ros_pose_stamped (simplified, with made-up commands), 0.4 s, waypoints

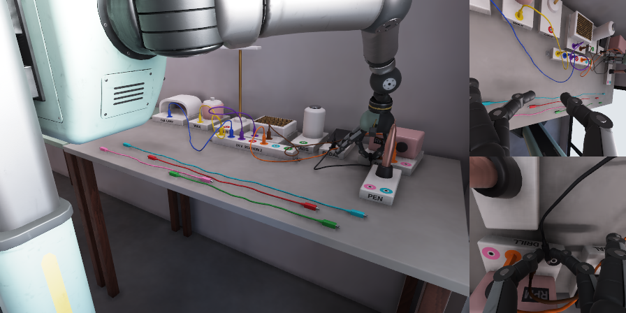R 691 -414 825, 16 3 -99, -13 99 1, 6, tips 0 -14 144, 23 94 137, 0 10 146, -23 94 136. L 482 276 1024, 31 -46 -83, 0 -88 48, 40, tips 0 30 145, 23 -103 129, 0 -28 146, -23 -103 129. Base. Camera -255 -529 1180, 77 50 -39, 54 -84 -1
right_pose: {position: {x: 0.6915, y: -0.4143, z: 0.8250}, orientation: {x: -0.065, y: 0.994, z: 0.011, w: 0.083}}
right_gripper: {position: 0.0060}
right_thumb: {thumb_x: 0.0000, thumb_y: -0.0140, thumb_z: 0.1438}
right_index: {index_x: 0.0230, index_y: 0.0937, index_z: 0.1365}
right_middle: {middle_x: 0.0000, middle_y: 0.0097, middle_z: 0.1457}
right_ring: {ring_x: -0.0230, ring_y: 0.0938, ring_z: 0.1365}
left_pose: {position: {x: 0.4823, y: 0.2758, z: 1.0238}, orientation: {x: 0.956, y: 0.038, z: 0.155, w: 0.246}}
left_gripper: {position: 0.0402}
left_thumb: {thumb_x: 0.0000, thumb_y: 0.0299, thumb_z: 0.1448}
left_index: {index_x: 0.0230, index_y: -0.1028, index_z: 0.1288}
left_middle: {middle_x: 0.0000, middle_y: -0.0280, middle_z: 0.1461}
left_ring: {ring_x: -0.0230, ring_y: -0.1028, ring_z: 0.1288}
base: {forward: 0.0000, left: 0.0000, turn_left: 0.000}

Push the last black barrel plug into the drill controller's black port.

right_pose: {position: {x: 0.6901, y: -0.4148, z: 0.8261}, orientation: {x: -0.064, y: 0.995, z: 0.013, w: 0.080}}
right_gripper: {position: 0.0000}
right_thumb: {thumb_x: 0.0000, thumb_y: -0.0030, thumb_z: 0.1394}
right_index: {index_x: 0.0230, index_y: 0.0819, index_z: 0.1435}
right_middle: {middle_x: 0.0000, middle_y: -0.0073, middle_z: 0.1374}
right_ring: {ring_x: -0.0230, ring_y: 0.0828, ring_z: 0.1432}
left_pose: {position: {x: 0.4824, y: 0.2757, z: 1.0238}, orientation: {x: 0.956, y: 0.038, z: 0.155, w: 0.246}}
left_thumb: {thumb_x: 0.0000, thumb_y: 0.0297, thumb_z: 0.1447}
left_index: {index_x: 0.0230, index_y: -0.1018, index_z: 0.1289}
left_middle: {middle_x: 0.0000, middle_y: -0.0283, middle_z: 0.1461}
left_ring: {ring_x: -0.0230, ring_y: -0.1019, ring_z: 0.1288}
base: {forward: 0.0001, left: -0.0001, turn_left: 0.000}
